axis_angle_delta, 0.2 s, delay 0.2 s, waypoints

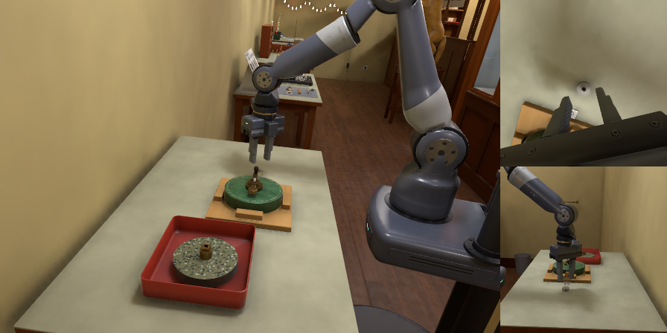R 491 -8 54, 0 0 -100, -62 -78 0, 40. Base. Camera 277 889 440, 24 -88 -41, -95 -29 8

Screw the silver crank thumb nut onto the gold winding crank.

position: 0.0 0.0 -2.5
base: 0.0 0.0 0.0
